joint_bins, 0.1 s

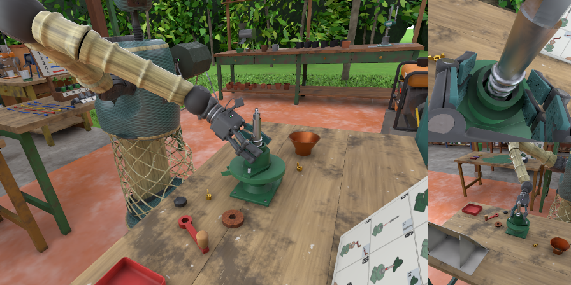R joints 131 40 35 114 -144 -32 -81, 865 -193 138, 80 18 -57, 22 -97 0, 72. Torso joints 506. Base. Camera 1207 -729 453, -63 66 -41, 74 66 -8

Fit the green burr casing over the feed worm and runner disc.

128 128 128 128 128 128 128 195 128 128 128 128
